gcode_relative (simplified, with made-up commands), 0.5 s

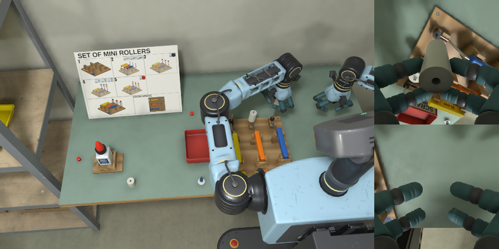R 468 -222 987, 0 0 -100, 0 -100 0, 28, tips 19 -22 109, 19 22 109, -19 22 109, -19 -22 109. L 497 -14 993, 0 0 -100, -87 -50 0, 22, tips 19 19 109, 19 -20 109, -19 -12 105, -19 12 106. Base. Camera -212 357 1992, 54 -2 -84, -6 -100 -2

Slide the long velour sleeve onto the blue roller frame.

T1 G91 G1 X0.0 Y0.0 Z0.0 A0.0 B0.0 C0.0 S28.2
T2 G91 G1 X-0.1 Y0.1 Z-64.4 A0.0 B0.0 C0.0 S7.1
